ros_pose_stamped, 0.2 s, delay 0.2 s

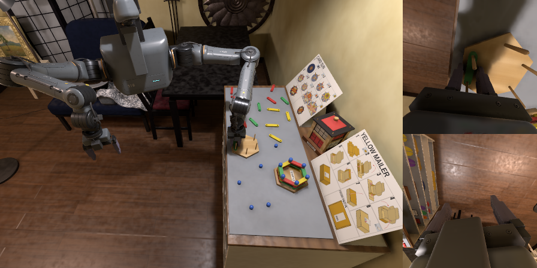R 463 -223 278, 0 0 -100, 0 -100 0, 94. L 411 412 36, 0 0 -100, 29 96 0, 32. Base. Camera 1121 44 1011, -65 16 -75, 28 96 -4
right_pose: {position: {x: 0.4632, y: -0.2226, z: 0.2776}, orientation: {x: 1.000, y: 0.000, z: 0.000, w: 0.000}}
right_gripper: {position: 0.0940}
left_pose: {position: {x: 0.4110, y: 0.4122, z: 0.0362}, orientation: {x: -0.146, y: -0.989, z: -0.001, w: 0.002}}
left_gripper: {position: 0.0318}
base: {forward: 0.0000, left: 0.0000, turn_left: 0.000}

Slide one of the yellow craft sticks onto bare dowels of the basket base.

left_pose: {position: {x: 0.4106, y: 0.4126, z: 0.0700}, orientation: {x: -0.150, y: -0.989, z: -0.001, w: 0.001}}
base: {forward: 0.0001, left: 0.0001, turn_left: 0.000}
